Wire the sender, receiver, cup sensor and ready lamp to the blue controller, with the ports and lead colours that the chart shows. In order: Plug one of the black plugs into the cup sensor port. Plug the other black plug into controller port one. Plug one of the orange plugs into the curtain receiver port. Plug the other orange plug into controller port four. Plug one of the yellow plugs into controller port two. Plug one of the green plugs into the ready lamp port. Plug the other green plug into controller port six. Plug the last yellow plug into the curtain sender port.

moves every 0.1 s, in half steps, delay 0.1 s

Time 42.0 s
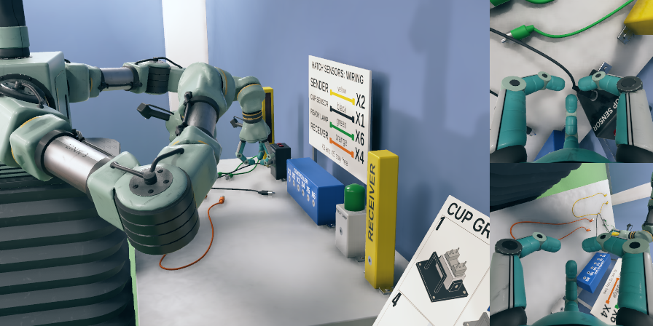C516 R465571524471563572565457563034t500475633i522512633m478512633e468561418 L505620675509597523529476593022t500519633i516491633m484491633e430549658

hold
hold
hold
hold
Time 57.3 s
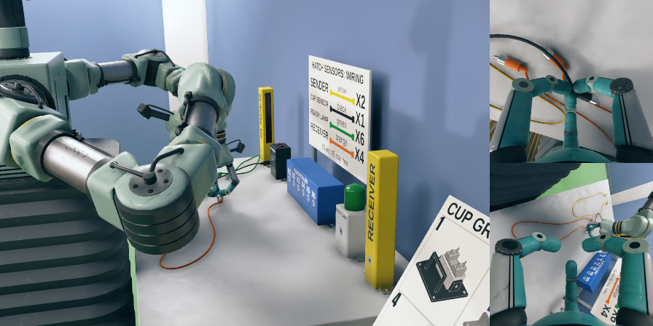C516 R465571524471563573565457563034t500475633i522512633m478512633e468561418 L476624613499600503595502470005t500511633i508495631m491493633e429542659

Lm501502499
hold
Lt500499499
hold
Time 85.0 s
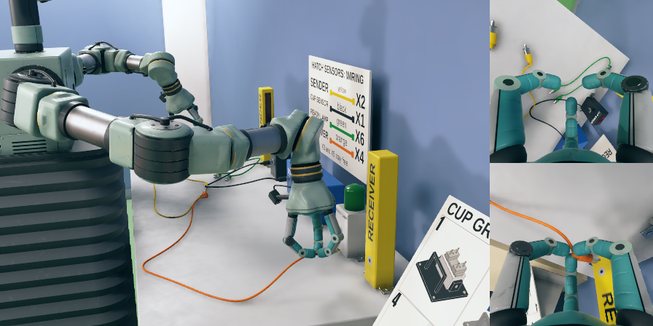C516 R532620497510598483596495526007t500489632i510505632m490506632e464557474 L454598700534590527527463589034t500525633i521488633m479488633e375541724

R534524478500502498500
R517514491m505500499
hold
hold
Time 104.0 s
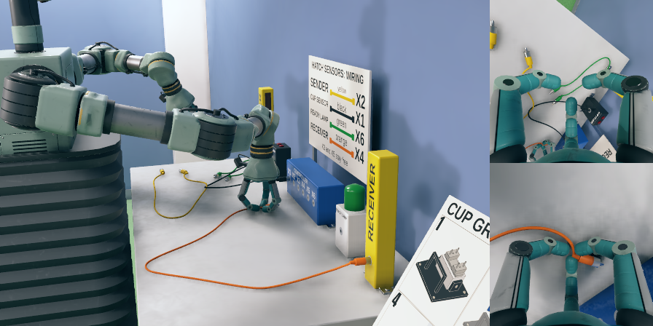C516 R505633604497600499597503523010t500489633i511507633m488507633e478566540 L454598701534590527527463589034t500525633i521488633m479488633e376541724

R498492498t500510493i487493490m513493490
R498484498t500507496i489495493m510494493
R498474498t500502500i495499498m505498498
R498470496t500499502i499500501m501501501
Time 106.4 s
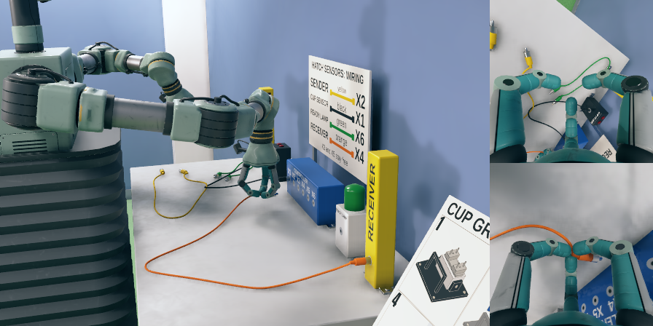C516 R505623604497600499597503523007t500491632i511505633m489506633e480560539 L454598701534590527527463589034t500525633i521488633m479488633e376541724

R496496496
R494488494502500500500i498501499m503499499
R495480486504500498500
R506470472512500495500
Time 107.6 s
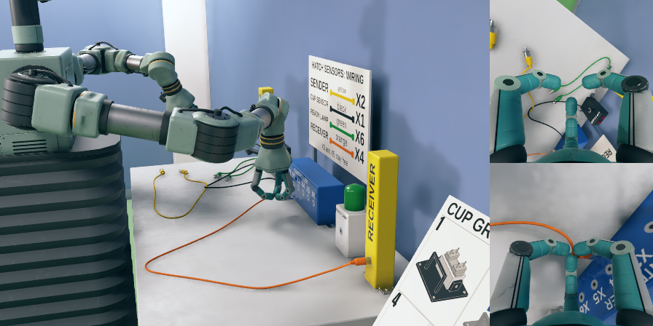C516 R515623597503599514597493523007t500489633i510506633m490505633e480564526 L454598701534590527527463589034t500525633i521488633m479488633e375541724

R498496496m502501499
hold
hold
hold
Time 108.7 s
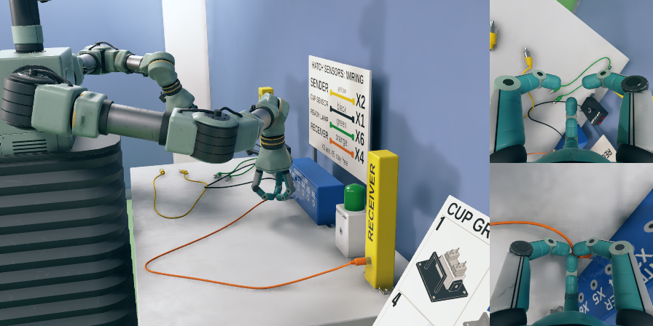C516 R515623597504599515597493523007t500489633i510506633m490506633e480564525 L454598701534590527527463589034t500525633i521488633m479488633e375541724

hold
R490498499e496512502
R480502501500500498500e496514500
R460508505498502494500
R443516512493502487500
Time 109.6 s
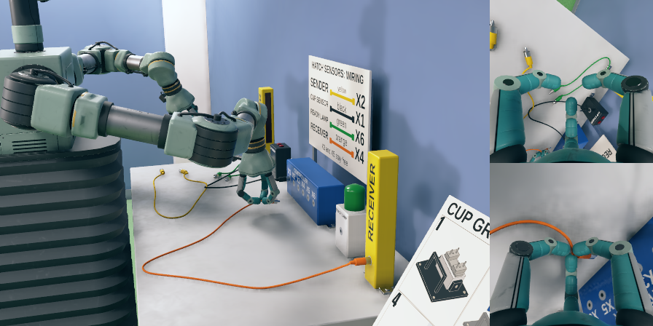C516 R504627600515599509596484522006t500489633i510505633m490505633e479567527 L454598701534590527527463589034t500525633i521488633m479488633e375541724

R475524510
R486518503t500498500i499501498m500501499
Rt500489500i508506498m492506499
Rt500487500i513509498m488509499
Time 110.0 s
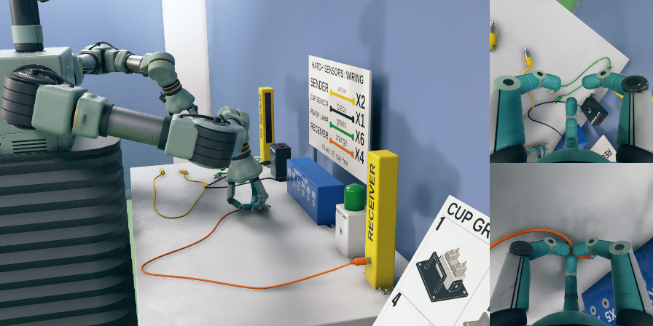C516 R500632603520598505595479522008t500488633i510506632m489506632e478569529 L454598701534590527527463589034t500525633i521488633m479488633e376541724

Ri513508500m488508500
Ri507504502m493504501
Rt500498500i502500502m498500501
Rm500499501
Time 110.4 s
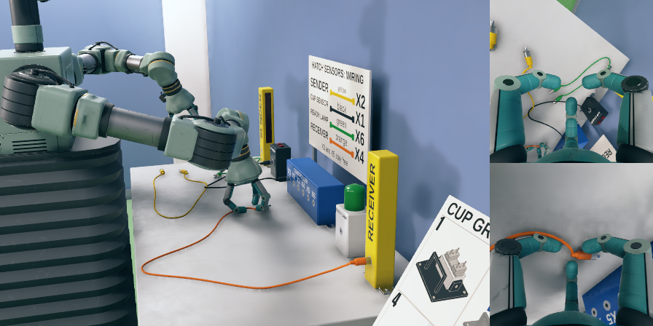C516 R500632603520598505595479522035t500476633i522514632m478513632e478569529 L454598701534590527527463589034t500525633i521488633m479488633e376541724

R498492498t500499500
R498482498
R498466498
R498450498
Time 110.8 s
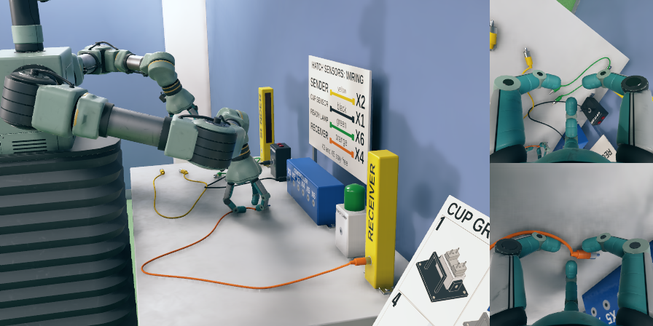C516 R500631603520598506595479522034t500475633i522513632m478513632e479567529 L454598701534590527527463589034t500525633i521488633m479488633e376541724

R498440498
R498436498
R498446496
R498458496
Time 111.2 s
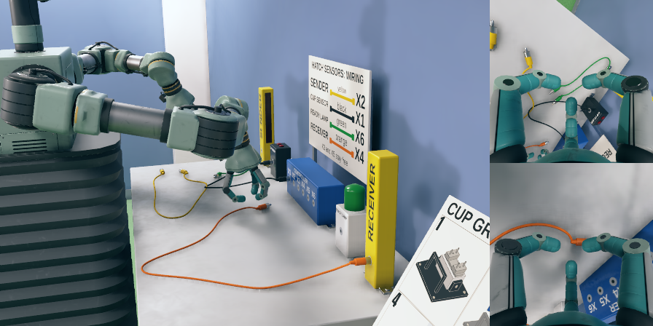C516 R500623603520598506595479522034t500475633i521513632m478513632e480562529 L454598701534590527527463589034t500525633i521488633m479488633e376541724

R498474496
R498486498
hold
hold
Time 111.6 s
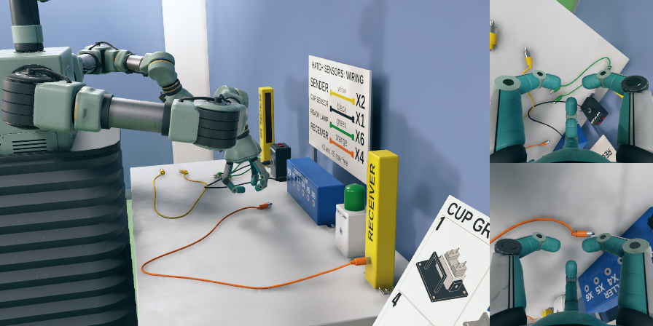C516 R500618602520598506595479522034t500475633i521513632m478513632e481558529 L454598701534590527527463589034t500525633i521488633m479488633e376541724

hold
hold
hold
hold
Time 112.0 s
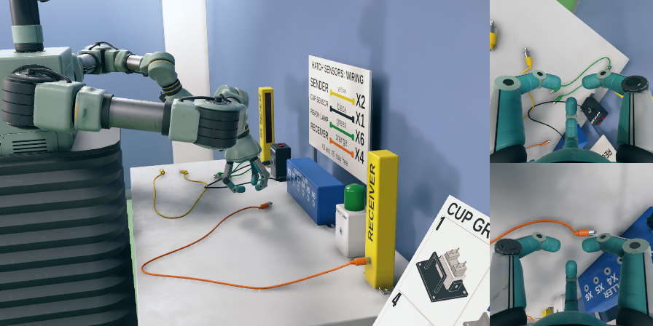C516 R500618603520598506595479522034t500475633i521513632m478513632e481558529 L454598701534590527527463589034t500525633i521488633m479488633e376541724

hold
hold
hold
hold
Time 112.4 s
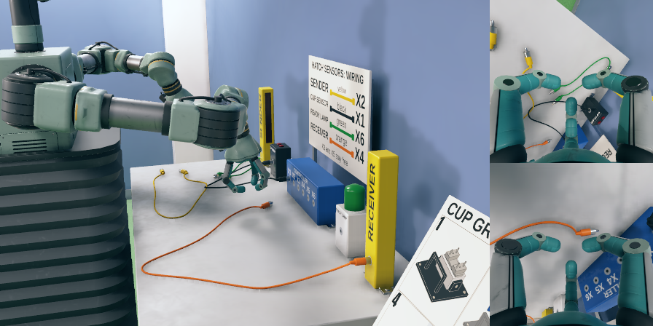C516 R500618603520598506595479522034t500475633i521513632m478513632e481558529 L454598701534590527527463589034t500525633i521488633m479488633e376541724

hold
hold
hold
hold
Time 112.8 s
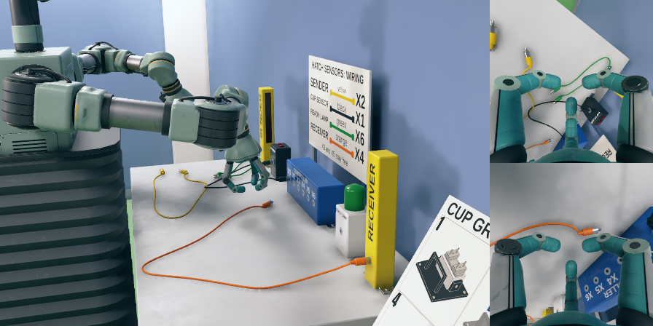C516 R500618603520598506595479522034t500475633i521513632m478513632e481558529 L454598701534590527527463589034t500525633i521488633m479488633e376541724

hold
hold
hold
hold
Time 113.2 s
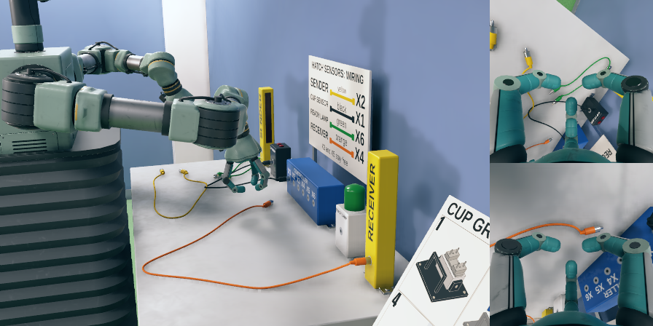C516 R500618603520598506595479522034t500475633i521513632m478513632e481558529 L454598701534590527527463589034t500525633i521488633m479488633e376541724

hold
hold
hold
hold
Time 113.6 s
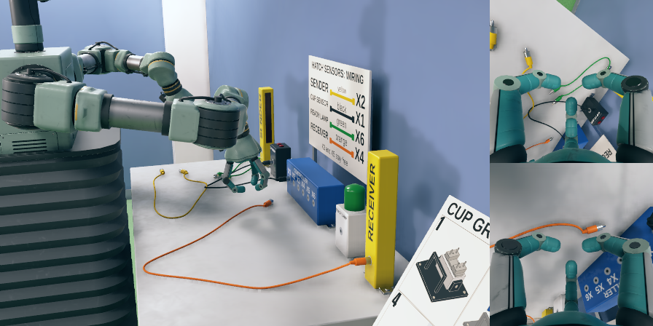C516 R500618603520598506595479522034t500475633i521513632m478513632e481558529 L454598701534590527527463589034t500525633i521488633m479488633e376541724

hold
hold
hold
hold
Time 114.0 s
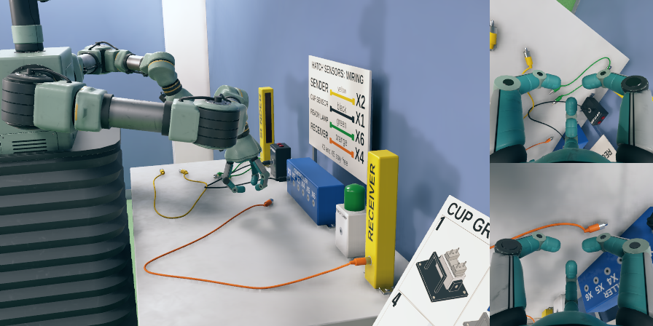C516 R500618603520598506595479522034t500475633i521513632m478513632e481558529 L454598701534590527527463589034t500525633i521488633m479488633e376541724

hold
hold
hold
hold
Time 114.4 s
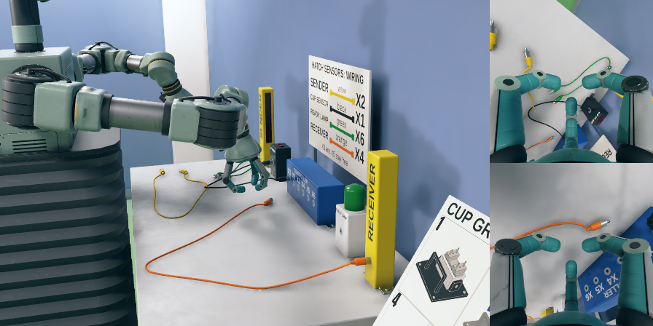C516 R500618603520598506595479522034t500475633i521513632m478513632e481558529 L454598701534590527527463589034t500525633i521488633m479488633e376541724

hold
hold
hold
hold
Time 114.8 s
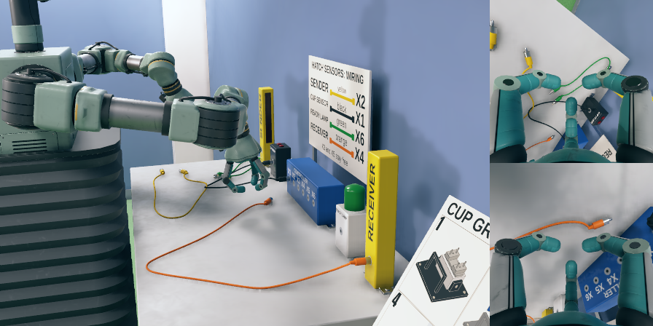C516 R500618603520598506595479522034t500475633i521513632m478513632e481558529 L454598701534590527527463589034t500525633i521488633m479488633e376541724

hold
hold
hold
hold
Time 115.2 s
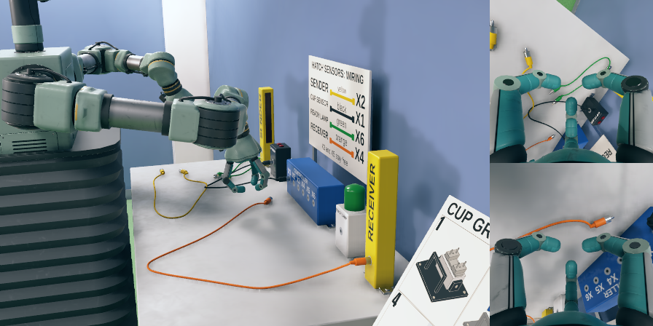C516 R500618603520598506595479522034t500475633i521513632m478513632e481558529 L454598701534590527527463589034t500525633i521488633m479488633e376541724

hold
hold
hold
hold
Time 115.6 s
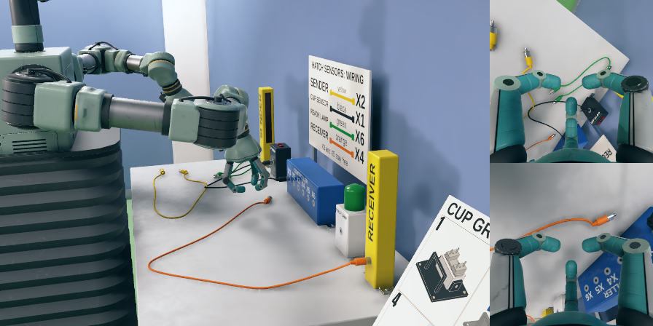C516 R500618603520598506595479522034t500475633i521513632m478513632e481558529 L454598701534590527527463589034t500525633i521488633m479488633e376541724

hold
hold
hold
hold
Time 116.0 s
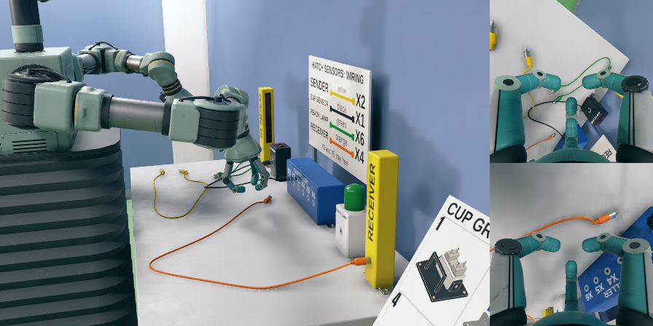C516 R500618603520598506595479522034t500475633i521513632m478513632e481558529 L454598701534590527527463589034t500525633i521488633m479488633e376541724

hold
hold
hold
hold
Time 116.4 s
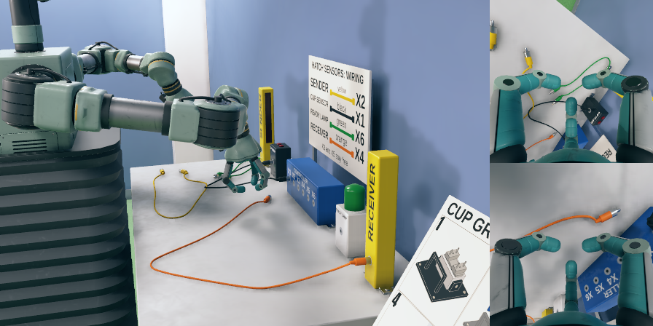C516 R500618603520598506595479522034t500475633i521513632m478513632e481558529 L454598701534590527527463589034t500525633i521488633m479488633e376541724

hold
hold
hold
hold
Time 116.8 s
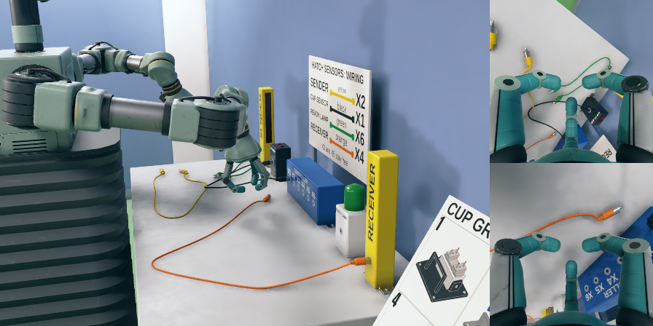C516 R500618603520598506595479522034t500475633i521513632m478513632e481558529 L454598701534590527527463589034t500525633i521488633m479488633e376541724

hold
hold
hold
hold
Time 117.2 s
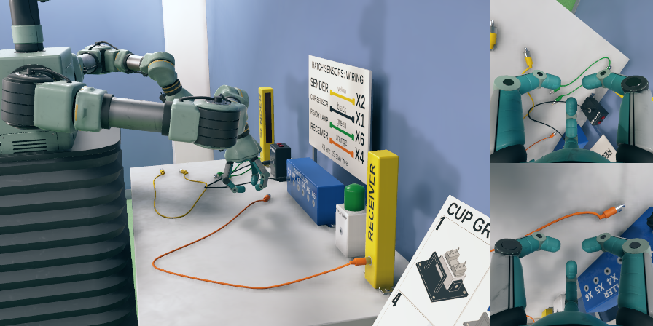C516 R500618603520598506595479522034t500475633i521513632m478513632e481558529 L454598701534590527527463589034t500525633i521488633m479488633e376541724

hold
hold
hold
hold
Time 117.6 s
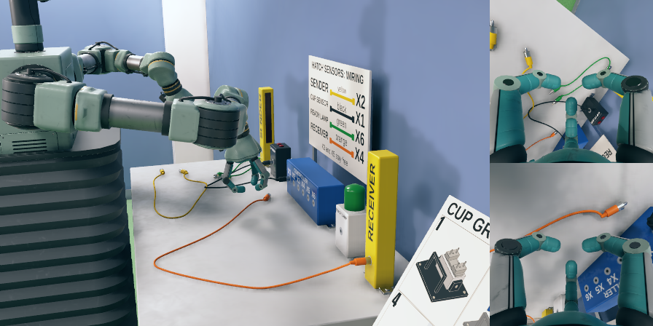C516 R500618603520598506595479522034t500475633i521513632m478513632e481558529 L454598701534590527527463589034t500525633i521488633m479488633e376541724

hold
hold
hold
hold
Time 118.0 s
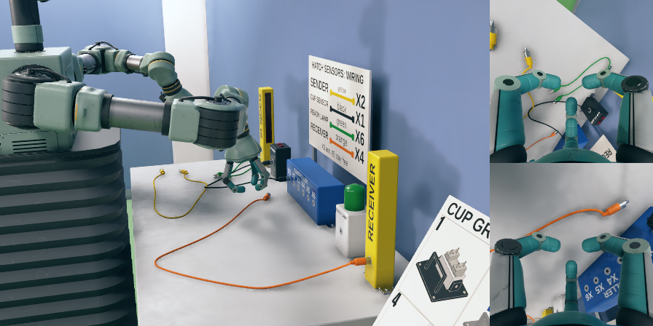C516 R500618603520598506595479522034t500475633i521513632m478513632e481558529 L454598701534590527527463589034t500525633i521488633m479488633e376541724

hold
hold
hold
hold
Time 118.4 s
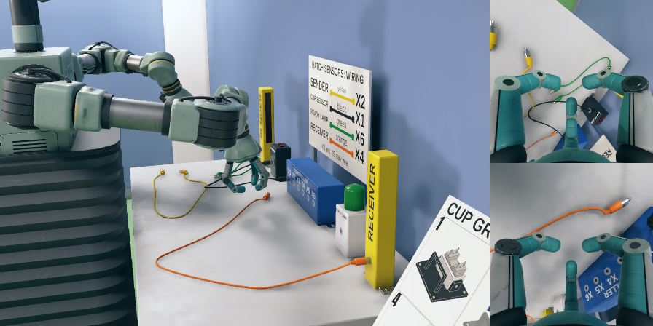C516 R500618603520598506595479522034t500475633i521513632m478513632e481558529 L454598701534590527527463589034t500525633i521488633m479488633e376541724

hold
hold
hold
hold
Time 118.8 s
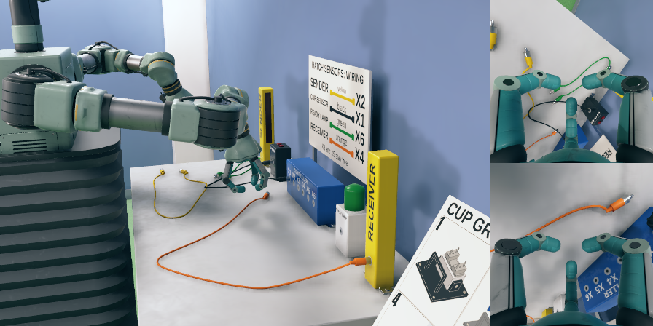C516 R500618603520598506595479522034t500475633i521513632m478513632e481558529 L454598701534590527527463589034t500525633i521488633m479488633e376541724

hold
hold
hold
hold
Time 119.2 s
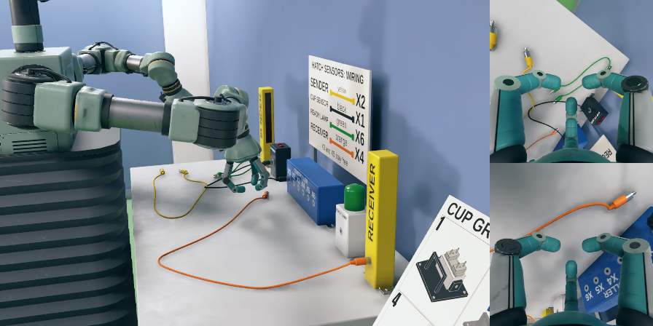C516 R500618603520598506595479522034t500475633i521513632m478513632e481558529 L454598701534590527527463589034t500525633i521488633m479488633e376541724

hold
hold
hold
hold
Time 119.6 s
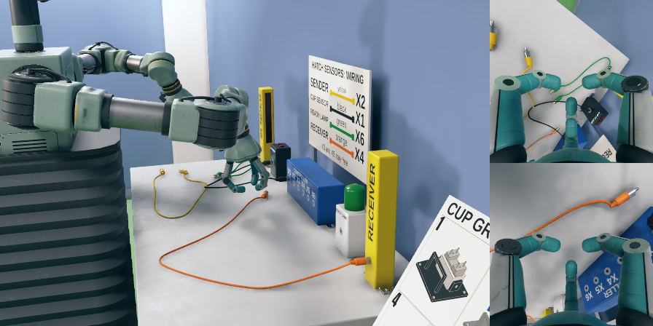C516 R500618603520598506595479522034t500475633i521513632m478513632e481558529 L454598701534590527527463589034t500525633i521488633m479488633e376541724

hold
hold
hold
hold
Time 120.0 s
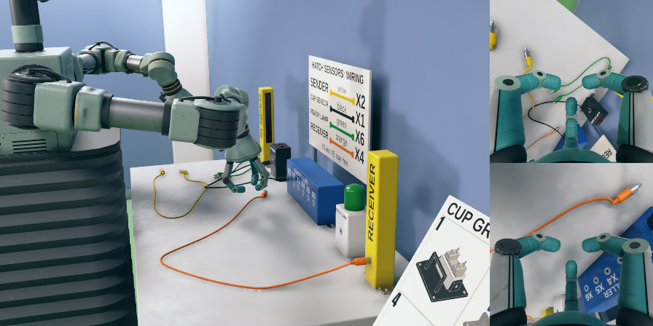C516 R500618603520598506595479522034t500475633i521513632m478513632e481558529 L454598701534590527527463589034t500525633i521488633m479488633e376541724

hold
hold
R498490500t500504500i497498500m504498500
R498484504t500503498i496498498m504498498
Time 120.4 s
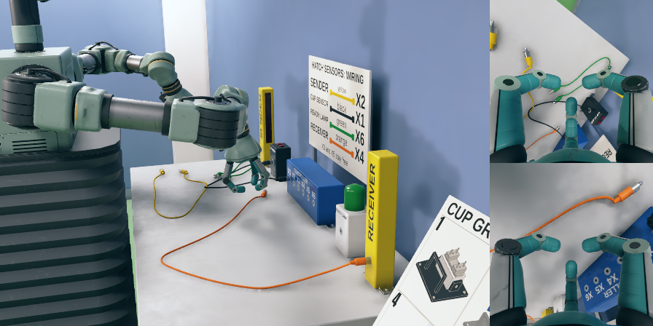C516 R500618603520598506595479522034t500475633i521512632m478513633e481558529 L454598701534590527527463589034t500525633i521488633m479488633e376541724

R497476522498498504500t500503500i498499500m502499500
R497478542495494510500t500503499i495497498m505497498
R495496568493488520500t500507497i491494495m509494495
R496518584492486526500t500500499i499499500m501499500
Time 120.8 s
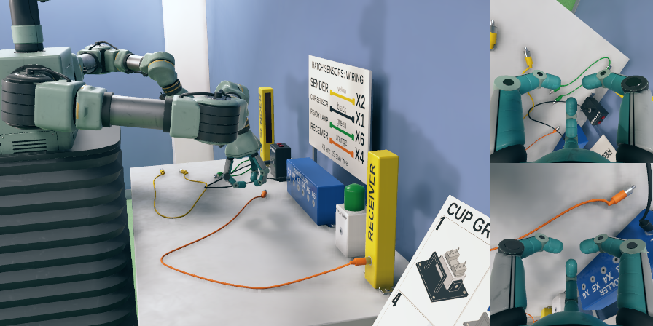C516 R499615607517598504595483524024t500479632i517510631m483510631e481555536 L454598701534590527527463589034t500525633i521488633m479488633e376541724

R495540580492484528500t500498501i503502502m497502502
R496552564494486524500
R495548538t500499502i503502502
R497536518500496506500
